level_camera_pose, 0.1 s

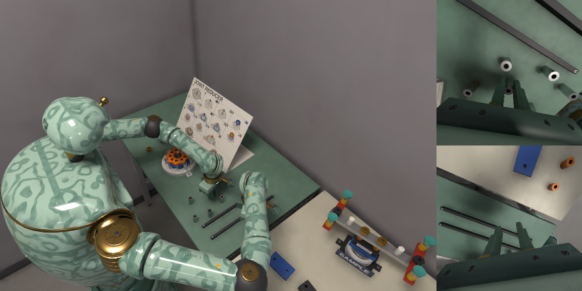R 107 887 506, 0 100 0, -30 0 -95, 30. L -28 974 669, 0 100 1, -61 1 -79, 17. Base. Camera 1002, 0 71 71, 100 0 0
R527722377500600500470500405030 L493743417500600501439501421017 B500500500

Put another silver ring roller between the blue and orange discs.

L492741418500600501436501423000
